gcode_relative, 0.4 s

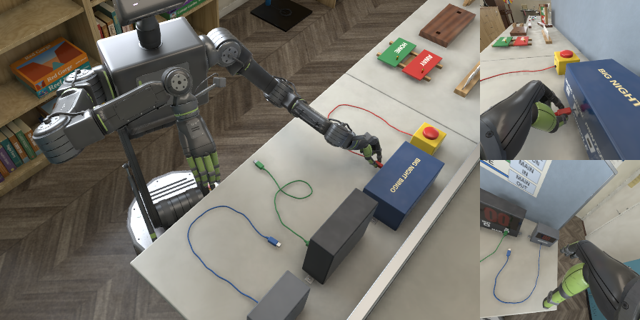R 427 -10 389, 0 0 -100, 100 0 0, 96, tips 15 -12 123, 21 106 124, 4 106 125, -13 107 122, -28 104 102. L 450 622 48, 56 26 -79, 41 -91 -1, 2, tips 15 -34 124, 16 -57 125, 7 -45 62, -10 -42 56, -22 -42 51. Base. Camera 1073 -243 1279, -54 28 -79, 45 89 0

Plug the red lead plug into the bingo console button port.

T1 G91 G1 X-0.5 Y0.0 Z0.2
T2 G91 G1 X3.3 Y1.1 Z0.1 A-0.1 B0.2 C-0.1 S0.3
